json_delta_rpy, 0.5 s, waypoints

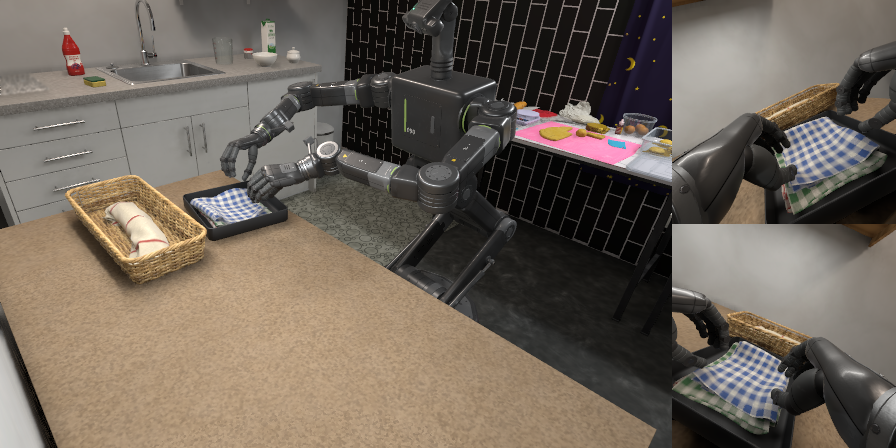R 624 -223 86, 44 35 -82, 88 2 48, 26, tips 15 26 124, 21 67 125, 4 67 125, -12 68 122, -28 70 109. L 629 -91 75, 41 -39 -82, -87 9 -48, 26, tips 15 -26 124, 21 -68 125, 4 -67 125, -12 -68 122, -27 -70 109. Base. Camera 1122 876 603, -54 -68 -50, -80 60 4

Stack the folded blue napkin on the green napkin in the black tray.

{"right": {"position": {"x": -12.5, "y": -18.3, "z": 76.7}, "rotation": {"roll": 0.0, "pitch": 0.0, "yaw": 0.1}, "grip": 0.28, "thumb": {"thumb_x": 0.0, "thumb_y": 0.1, "thumb_z": 0.0}, "index": {"index_x": 0.3, "index_y": -0.1, "index_z": -0.2}, "middle": {"middle_x": 0.0, "middle_y": 0.6, "middle_z": -0.2}, "ring": {"ring_x": -0.4, "ring_y": -0.7, "ring_z": 0.0}, "little": {"little_x": 0.0, "little_y": 0.1, "little_z": 0.0}}, "left": {"position": {"x": -11.7, "y": 20.0, "z": 76.8}, "rotation": {"roll": 0.0, "pitch": 0.0, "yaw": -0.1}, "thumb": {"thumb_x": 0.0, "thumb_y": 0.7, "thumb_z": 0.2}, "index": {"index_x": -0.8, "index_y": -0.6, "index_z": -0.1}, "middle": {"middle_x": -0.2, "middle_y": -0.6, "middle_z": -0.3}, "ring": {"ring_x": 0.0, "ring_y": 0.5, "ring_z": 0.1}, "little": {"little_x": 0.4, "little_y": 0.0, "little_z": 0.3}}}
